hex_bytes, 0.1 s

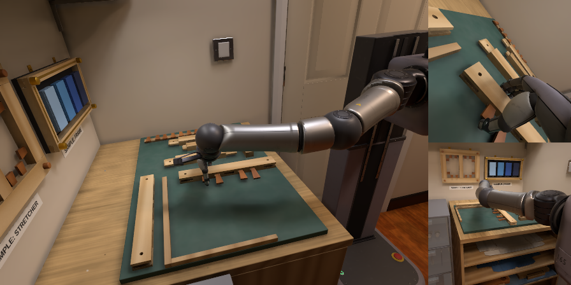R -61 420 593, -1 100 3, -19 -3 98, 60, tips 13 3 104, 17 76 105, 3 76 105, -11 78 102. Base. Camera 449, -4 46 88, 100 8 0

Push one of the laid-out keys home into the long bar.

7F880A7FD8008008006E3800800800800800800800800800800800800800800800
